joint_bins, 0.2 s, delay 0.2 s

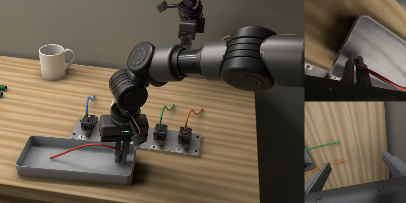R joints 111 -24 135 90 54 19 -155, 579 -257 151, 0 0 -100, 0 -100 0, 110. L joints 83 -12 -144 25 -47 38 -100, 699 94 23, 10 -4 -99, 93 36 8, 7. Torso joints 807. Camera 507 918 753, 12 -82 -55, -99 -17 4

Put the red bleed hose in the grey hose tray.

128 128 128 128 128 128 128 255 128 128 128 128 128 128 128 41 128
